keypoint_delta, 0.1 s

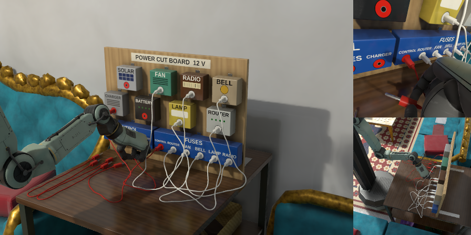R -158 633 1459, -4 94 33, 99 -1 15, 1, tips 24 41 128, 25 69 131, 8 54 76, -14 52 68. Base. Camera 694, 0 31 95, 100 1 0

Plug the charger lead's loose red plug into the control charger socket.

R492495504516502500507502493t502521488i504478486m500499501r500500500 B500500500
